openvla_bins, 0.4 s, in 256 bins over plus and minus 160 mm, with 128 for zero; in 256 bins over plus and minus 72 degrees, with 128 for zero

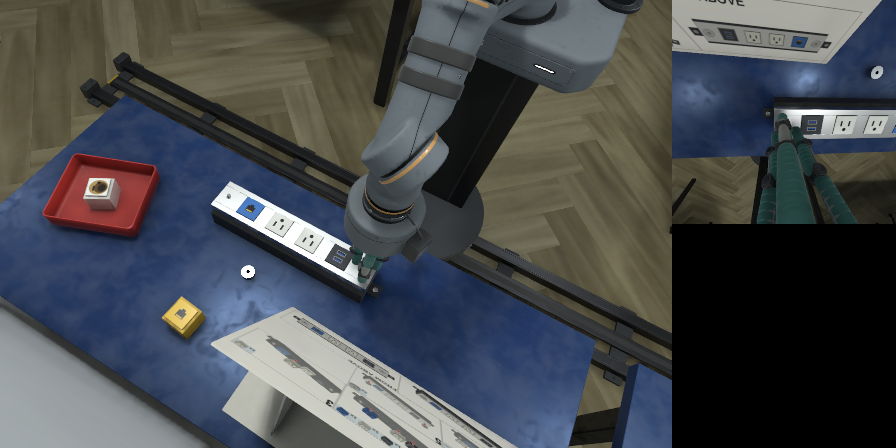R 49 69 740, -8 49 87, -96 19 -20, 23. Camera 751, 8 -48 -87

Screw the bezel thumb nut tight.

128 128 128 121 172 208 34
